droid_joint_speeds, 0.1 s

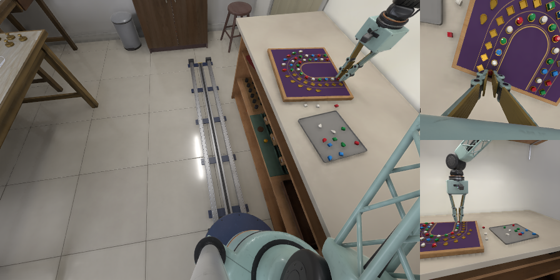R joints 0 49 77 0 53 44, 956 -2 49, 0 1 -100, 70 72 1, 13. Torso joints 35. Base. Camera 34 242 625, 41 23 -88, 50 -87 0

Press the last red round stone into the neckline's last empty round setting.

[0.00, 0.02, 0.02, 0.00, -0.04, 0.00, 1.00, -0.001, 0.000, 0.000, 0.00]
